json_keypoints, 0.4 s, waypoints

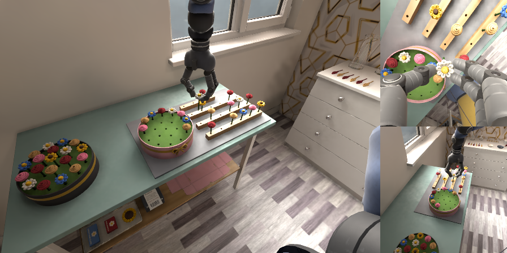R 702 -241 213, 1 -1 -100, -68 -73 0, 26, tips 0 -25 176, 15 25 178, -15 23 178. Base. Camera 135 -30 595, 70 -22 -68, -30 -96 0
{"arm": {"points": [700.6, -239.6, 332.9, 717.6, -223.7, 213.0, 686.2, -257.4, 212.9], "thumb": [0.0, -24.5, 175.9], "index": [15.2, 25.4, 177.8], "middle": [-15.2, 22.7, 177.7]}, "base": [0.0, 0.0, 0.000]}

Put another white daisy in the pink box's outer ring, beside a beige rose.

{"arm": {"points": [622.2, -141.4, 321.0, 633.4, -129.6, 201.1, 611.9, -152.6, 200.9], "thumb": [0.0, -10.8, 171.1], "index": [15.2, 12.4, 173.9], "middle": [-15.2, 12.8, 174.7]}}
